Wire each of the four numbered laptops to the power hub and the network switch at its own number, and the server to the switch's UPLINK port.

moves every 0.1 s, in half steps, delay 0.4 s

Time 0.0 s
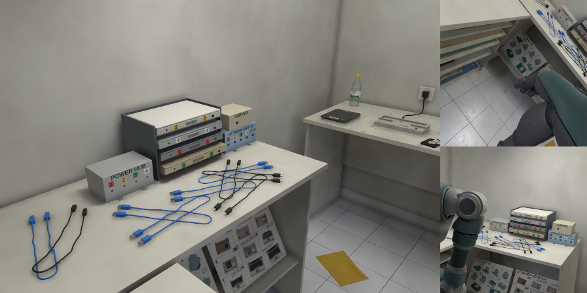C523 R636630371500600500409500541096t515488623i521606624m504606625r487607622l472604602e716623406

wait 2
Ri501500500r500489501l500498501
Ri502500500m501500500r500458494l502476507
Rm502500500r502436467l506446496
Rm502500500r503447447l507438468
Ri501500500r502475452l504460454
hold
Rr500500493l501500485
Rr500500498l501500497
Rl501500498 B502499501
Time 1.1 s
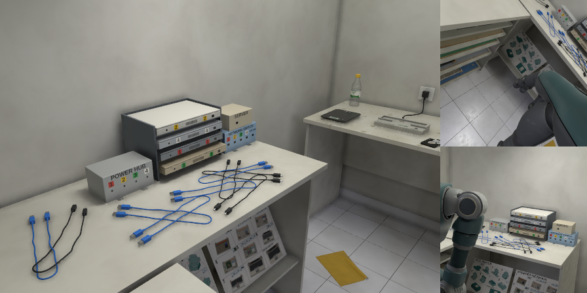C523 R636630371500600500409500541096t515488623i523606624m506606625r489544593l477552599e716623406

Rr500500499 B506498503
Rl500500498 B512496506
Rl500500498 B518493510
B525491513
B531489516
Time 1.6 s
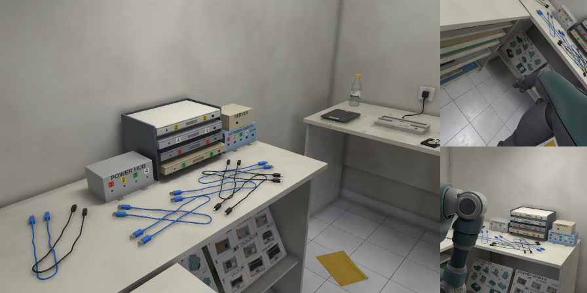C523 R636630371500600500409500541096t515488623i524605624m506606625r490540567l479539563e716623406

B536488518
B540486521
B544485523
B548484525
B553482527
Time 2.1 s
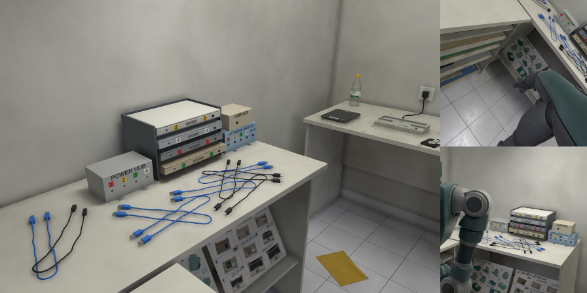C523 R629630376499600500407499537096t515488623i524605624m506606625r490540566l478539560e706623414

B556481529
B559480531
B560480532
B562480532
B563480532
